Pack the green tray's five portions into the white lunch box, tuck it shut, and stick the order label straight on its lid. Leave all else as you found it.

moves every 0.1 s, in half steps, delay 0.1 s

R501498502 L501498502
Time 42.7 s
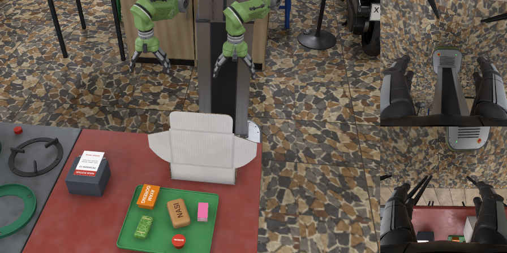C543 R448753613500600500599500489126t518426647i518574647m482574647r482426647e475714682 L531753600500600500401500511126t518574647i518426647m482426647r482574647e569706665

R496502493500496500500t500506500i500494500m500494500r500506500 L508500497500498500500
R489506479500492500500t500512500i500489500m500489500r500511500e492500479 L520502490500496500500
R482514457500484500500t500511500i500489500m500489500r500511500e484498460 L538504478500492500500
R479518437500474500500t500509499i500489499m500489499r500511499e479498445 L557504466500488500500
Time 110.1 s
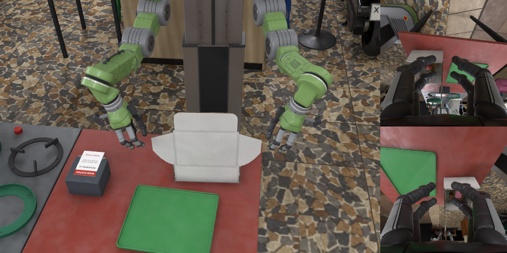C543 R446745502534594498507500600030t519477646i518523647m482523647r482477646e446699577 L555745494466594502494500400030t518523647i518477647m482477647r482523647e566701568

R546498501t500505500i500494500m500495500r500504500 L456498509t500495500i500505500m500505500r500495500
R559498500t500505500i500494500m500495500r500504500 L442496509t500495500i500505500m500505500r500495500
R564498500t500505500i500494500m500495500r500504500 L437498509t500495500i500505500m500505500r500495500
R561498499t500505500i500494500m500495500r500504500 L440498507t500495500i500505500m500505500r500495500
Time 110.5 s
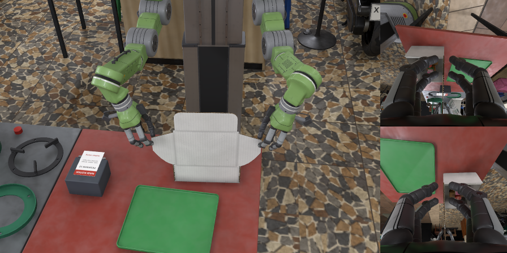C543 R455745502534594498507500600018t519483646i518517647m482518647r482481646e450700577 L547745495466594503493500400019t518517647i518483647m482483647r482517647e563702569

R549498499t500505500i500494500m500494500r500504500 L454498506t500495500i500505500m500505500r500495500
R533498500t500505500i500494500m500494500r500504500 L467498504t500495500i500505500m500505500r500495500
R515498502t500505500i500494500m500494500r500504500 Lt500495500i500505500m500505500r500495500
Rt500505500i500494499m500494499r500504500 L495498503t500495500i500505500m500505500r500495500
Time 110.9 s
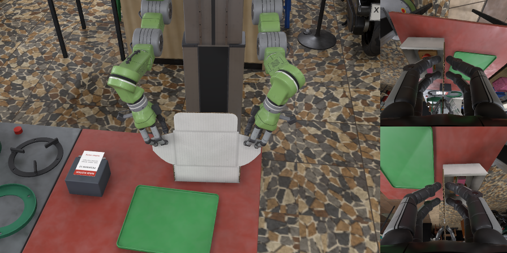C543 R465745501534594498507500600005t519489647i518510647m482511647r482486646e454701578 L537744496466594503493500400007t518511647i518488647m482488647r482512647e559704570

Rt500505500i500499499m500494499r500504500 Lt500495500i500505500m500505500r500495500
Rt500500499m500499499r500504500 Lt500498499i500502499m500502499r500498499
Rt500499499r500504500 Lt500488494i500518491m500517491r500483491
Rr500504500 Lt500478486i500532479m500531480r500468479
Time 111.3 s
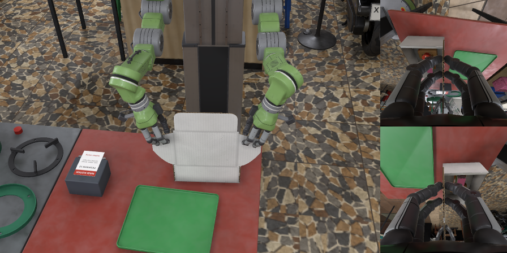C543 R466744501534594498507500600001t519492647i518509647m482508647r482490646e454701578 L536744496466594503493500400000t518507647i518491647m482492647r482509647e559704570

Rt500501500m500498500r500501500 Lt500471480i500540469m500539470r500460469
Rt500512495i500483492m500482492r500516492 Li500539470m500538471r500461471
Rt500523487i500468480m500468480r500530480 L500494504t500473482r500462472
R500496504t500529481i500460470m500459469r500539470 Li500539471m500538472
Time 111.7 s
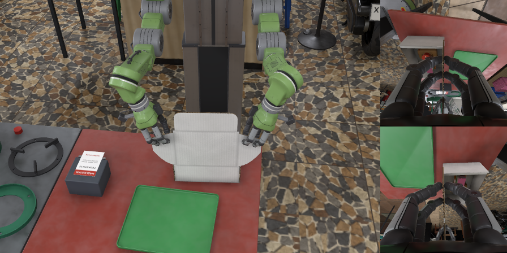C543 R466745501534594498507500600000t519492646i518508646m482508647r482492646e454701578 L536745496466594503493500400000t518505646i518493646m482494645r482506645e559704570

Ri500462471r500538471
Rr500537472
Rm500461471
hold
R500498504498502501500 L500496504500496500500
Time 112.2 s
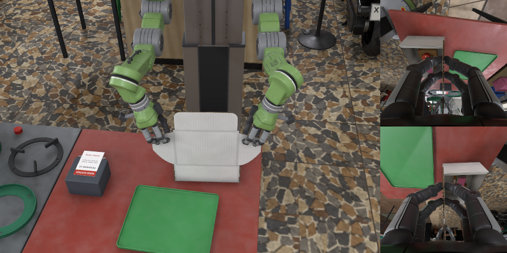C543 R466744501534594498507500600000t519494645i518506645m482506646r482494645e454701578 L536744496466594503493500400000t518505646i518493646m482494645r482506645e559704570

R500498507498508501500 L500496507497490499500
R500498512499518498500 L500496512497482499500
R502498515497528499500 L501496516498474501500
R503498519497532499500 L500498519498468501500
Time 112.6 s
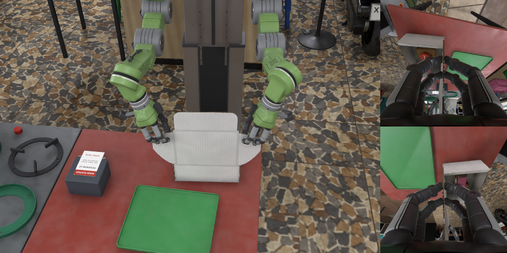C543 R466745502534594494516501599000t519494645i518506645m482506646r482494645e454702580 L536744497466594499502499400000t518505646i518493646m482494645r482506645e559706572

R504498521497536499500 L499498520497464502500
R506498520497538499500 L497498521497462502500
R506500520494538499500 L497500521496462500500
R506502520494538499500 L495500522496462500500
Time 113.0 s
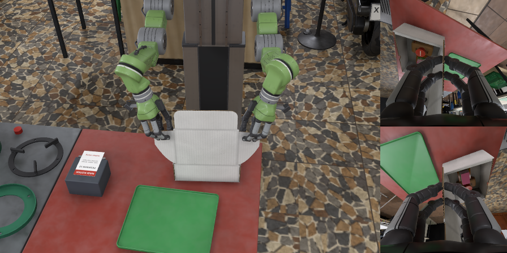C543 R467744505531594483541503591000t519494645i518506645m482506646r482494645e456706589 L536744501467594487529497404000t518505646i518493646m482494645r482506645e558712580

R507500519496536498500 L494500520495464503500
R509500518496536498500 L494500520495464503500
R509500518493538497500 L493500519495462503500
R510502520493538497500 L491502520496462505500
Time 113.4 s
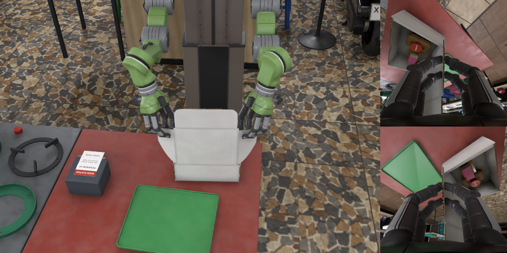C543 R468745508526592472564506576000t519494645i518506645m482506646r482494645e458711598 L535744504471592475553494416000t518505646i518493646m482494645r482506645e558718589

R510502520495538496500 L491502520494464506500
R512502519492538495500 L491500520493464504500
R512502519492536495500i500463472m500461470r500536473 L490502521493462504500
R511504517492536495500 L489502519493462507500
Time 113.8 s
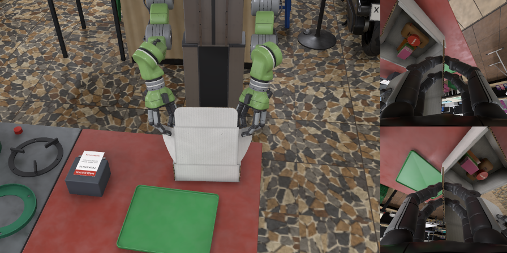C543 R470745512518590461583507555000t519494645i518506645m482506646r482494645e460714608 L533745508477590464574493433000t518505646i518493646m482494645r482506645e557723597

R512504516492536495500 L489502516493464507500
R514504515491538494500 L489502516493464507500
R514504515491538494500 L489504516493462507500
R514504515491536494500 L487504518491464508500
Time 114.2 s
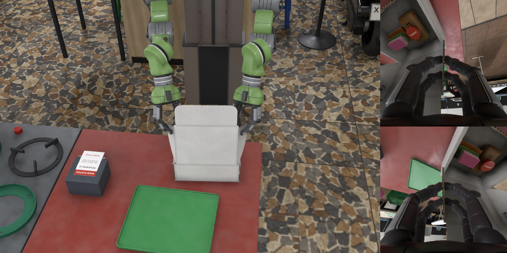C543 R473746514510587452595506530000t519494645i518506645m482506646r482494645e462717616 L531746511484588454590494456000t518505646i518493646m482494645r482506645e556726605

R515506516488534493500 L487504518489464509500
R514508517486534493500 L489506519488466510500
R515510519483534492500 L490510521485466510500
R512514523479530492500 L489514524480470510500
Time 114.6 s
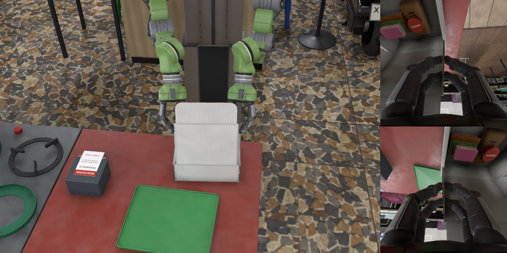C543 R475748517500583444600503505000t519494645i518506645m482506646r482494645e462719624 L529747514492583445598497481000t518505646i518493646m482494645r482506645e557729613

R512518526474526493500 L492518529473474510500
R509524530468518494500 L496522531469480510500
R507528533463512498500 L498528534465488508500
R503532534462506500500 L502532532461494506500
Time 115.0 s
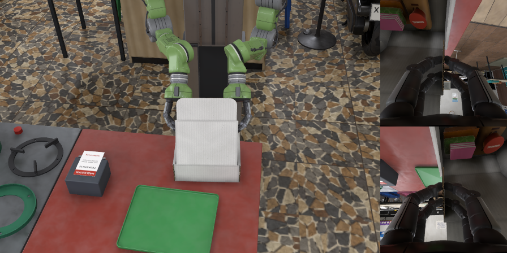C543 R477752522493570429599498488000t519494645i518506645m482506646r482494645e459722636 L528752519497571429600502498000t518505646i518493646m482493646r482506645e562732626

R502534532461502501500 L503534531460498504500
R499536529461500501500 L504536528460500504500
R500540526462500503500 L504540526462500503500
R501542523462500503500 L504540521462500503500
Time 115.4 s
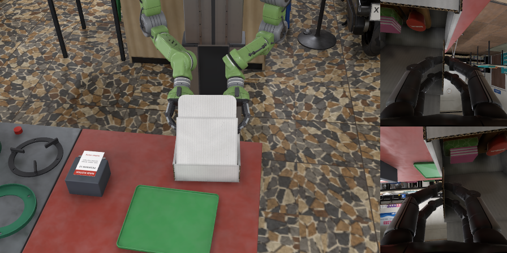C543 R478758528491548413599495487000t519494645i518506645m482506646r482494645e451724650 L528758525497548412600504499000t518505646i518493646m482493646r482505645e573731641

R500540519463500502500 L505540518464500504500
R500534514469500501500 L502534515469500503500
R501526509477500501500i500463473r500536474 L502526511478500502500
R500514504487500501500 L500514507487500501500
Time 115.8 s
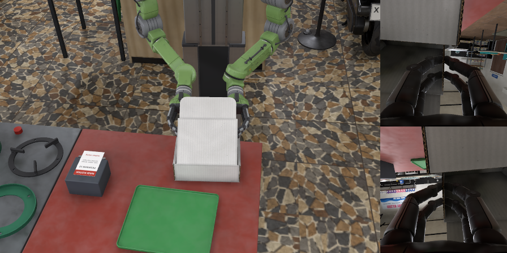C543 R478765531491527404599494489000t519494645i518506645m482506646r482494645e446727654 L528765528496526404600505497000t518505646i518493646m482493646r482506645e579730645

L499504503494500502500
L500500500
hold
hold
hold
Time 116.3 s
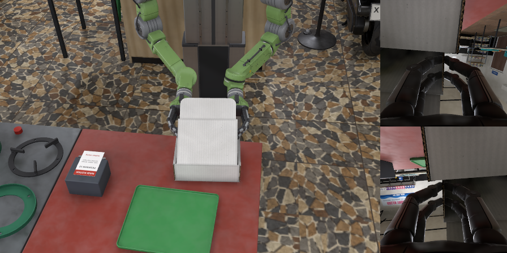C543 R478766531491523403599495490000t519494645i518506645m482506646r482494645e445728654 L528766528495523403600505497000t518505646i518493646m482493646r482506645e580730645

hold
R500500500 L499502498
R501500497
hold
R500498500499500498500
hold
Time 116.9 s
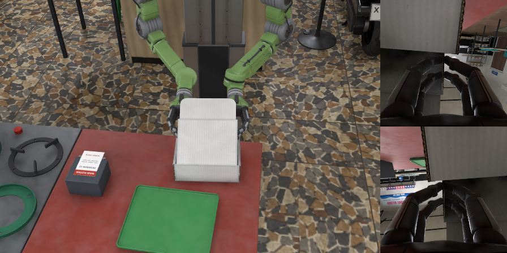C543 R478767531491523403599495489000t519494645i518506645m482506646r482494645e446728654 L528766528495523403600505497000t518505646i518493646m482494646r482506645e580731644

Rt500522487i500470481m500468479r500529482 Lt500479487i500531479m500531480r500471481
Rt500508496i500489495m500488494r500511495 Lt500493497i500512495m500512495r500489495
Rt500499500i500501500m500501500r500499500 L501500502t500501500i500500501m500500501r500501500
R501498502t500499500r500499500 Lt500501500i500499500m500499500
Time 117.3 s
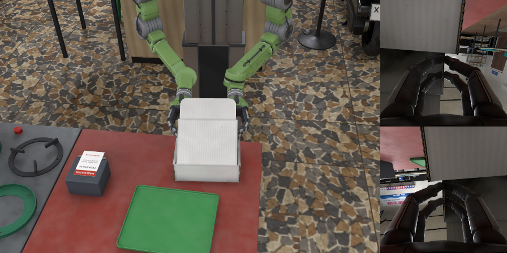C543 R478766531491523403599494490000t519493645i518506645m482506646r482493645e446728654 L528766528495523403600505497000t518506646i518493646m482493646r482506646e580731645

Rt500499500i500502500m500501500r500499500 Lt500501499i500498499m500499499r500501499
Rt500499499m500501499r500499499 Lt500501499i500497499m500498499r500501499
R500500504t500495499i500506500m500507499r500495499 L500500504t500504500i500494500m500495500r500505500
R501496521t500487500i500512501m500513500r500487500 L500496519t500512500i500488501m500488500r500513500
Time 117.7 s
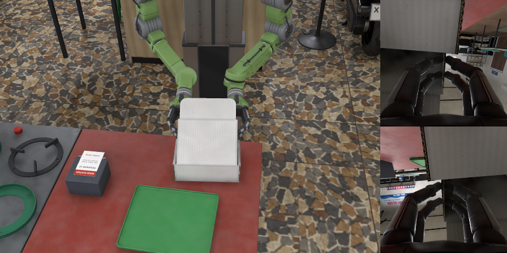C543 R478766531491523403599494489002t519490646i518508646m482509646r482491646e445728654 L528766528495522403600505497002t518510646i518491645m482491646r482509646e580730645

R503490541t500480500i500517501m500517501r500480500 L501490539t500519500i500484501m500484501r500518501
R508482568499500503500t500482500i500515501m500514501r500485501 L506484565502500499500t500521500i500481501m500481501r500519501
R512474585500498507500t500492500 L515480579506498498500t500518500i500480500m500481500r500519500
R515466569505492518500t500500501 L536482560516492495500t500515500i500480500m500481500r500519500
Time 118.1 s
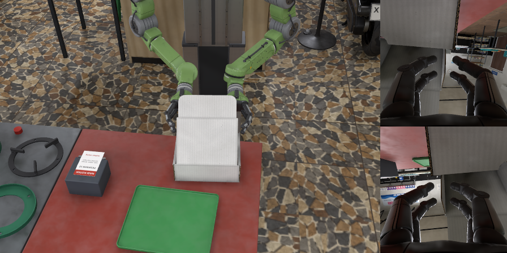C543 R479764540491523403599495489036t519471646i518523647m482524647r482474646e438725656 L529765536495523403600505496036t518528646i518476647m482476647r482525646e587728646

R516462540507488529500t500503501m500502500 L557488533525488491500t500515500i500481500m500481500r500519500
R518460521507486533500 L567492512532486487500t500517500i500481500m500480500r500519500
R518462517507486536500 L569492504534486486500t500516500i500483500m500482500r500517500
R517462515507486536500 L565492498535488487500
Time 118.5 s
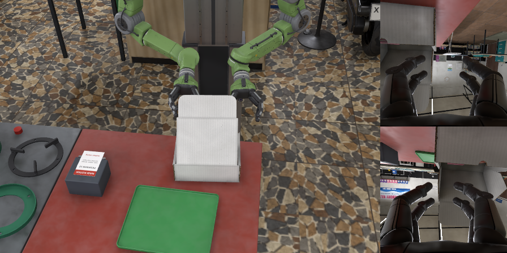C543 R483757550494526404599513498040t519471647i518527647m482528647r482472646e426720654 L540762545504539408600499504078t518548647i518453647m482454647r482547647e595722651

R517460515508486535500 L561492495533488488500
R518460517508486535500e483496485 L554494480535494487500
R519462514508486535500e488504484 L545496462536500489500
R517464508508486535500 L531496440535508492500
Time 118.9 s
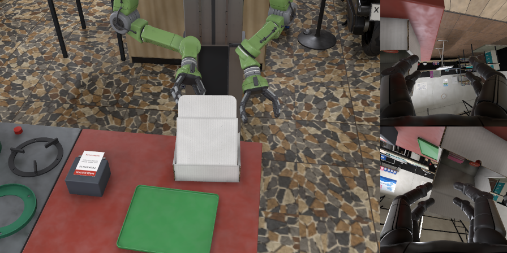C543 R487748554497530405592539509040t519472647i518527647m482528647r482472646e422718651 L553762544515560421599488509100t518558647i518442647m482442647r482558647e581722660

R519464500508486535500 L517498423533516493500
R520464494508486535500 L506498409532520494500
R522464490508484535500e523512495 L500498403531522497500
R521466484508484535500e531518497 L497500402531524497500
